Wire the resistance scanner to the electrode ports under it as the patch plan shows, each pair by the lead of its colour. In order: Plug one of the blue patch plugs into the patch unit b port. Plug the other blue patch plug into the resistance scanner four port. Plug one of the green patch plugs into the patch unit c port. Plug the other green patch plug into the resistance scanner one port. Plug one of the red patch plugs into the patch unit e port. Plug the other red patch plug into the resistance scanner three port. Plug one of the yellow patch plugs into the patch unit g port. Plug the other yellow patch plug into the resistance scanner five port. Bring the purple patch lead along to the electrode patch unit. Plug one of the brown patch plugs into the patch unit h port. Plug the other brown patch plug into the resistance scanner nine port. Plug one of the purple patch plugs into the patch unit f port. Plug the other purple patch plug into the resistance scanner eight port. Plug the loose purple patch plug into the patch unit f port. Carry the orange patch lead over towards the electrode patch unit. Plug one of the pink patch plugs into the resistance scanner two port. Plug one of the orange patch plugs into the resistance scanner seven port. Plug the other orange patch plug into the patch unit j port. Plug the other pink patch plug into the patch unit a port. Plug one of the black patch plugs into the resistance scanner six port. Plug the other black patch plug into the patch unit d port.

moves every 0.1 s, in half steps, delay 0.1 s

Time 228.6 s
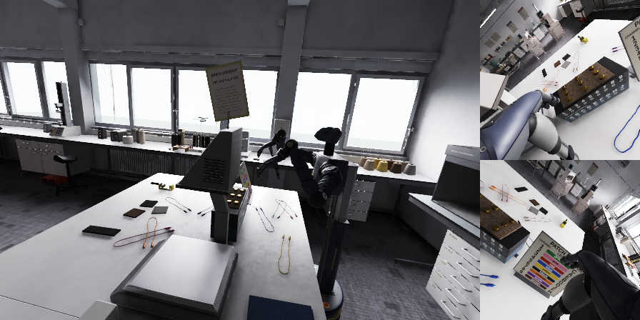C514 R558585645500600500401500516096t515488623i521606624m504606625r487607622l472604602e603574710 L546587529500600500599500484096t515512623i521394624m504394625r487393622l472396602e605599486

hold
B500500498
B499500493
B497500486
B496500478
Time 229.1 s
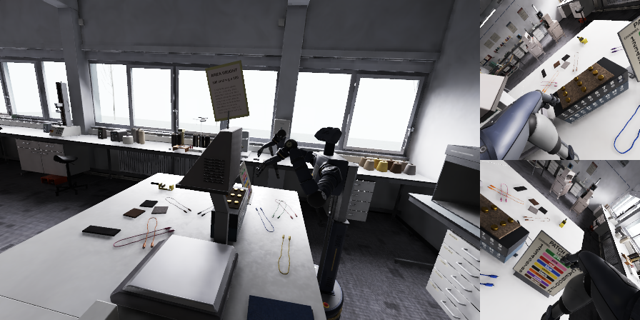C514 R558586646500600500401500517096t515488623i521606624m504606625r487607622l472604602e604574710 L545587531500600500598500483096t515512623i521394624m504394625r487393622l472396602e604599487

R503500503 L503498503 B495500471
L501498504 B494500464
R501500503 B493500458
B492500452
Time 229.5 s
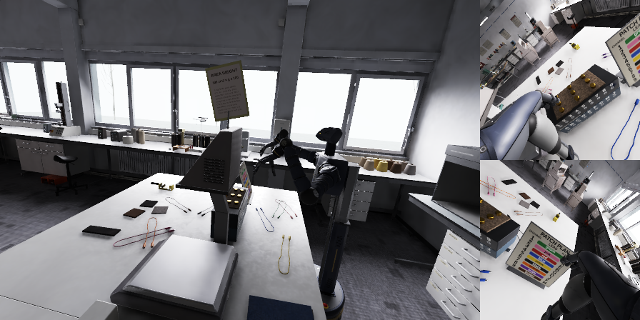C514 R565586657500600500404500526096t515488623i521606624m504606625r487607622l472604602e615574716 L541587543500600500596500473096t515512623i521394624m504394625r487393622l472396602e596599493

R501498502 B491500447
B490501441
B489501436
L502500502 B489501432
